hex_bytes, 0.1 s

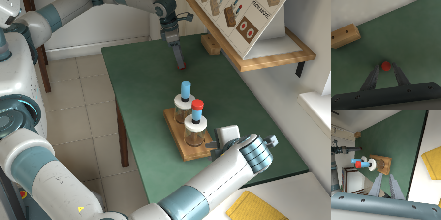R 140 777 714, -20 71 68, 20 71 -68, 26. L 77 891 1330, 27 96 1, 3 0 -100, 50. Base. Camera 1720, 1 66 75, 100 -1 0

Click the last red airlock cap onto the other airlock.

800800800800800800CC78057FD8378008008009CF800800800
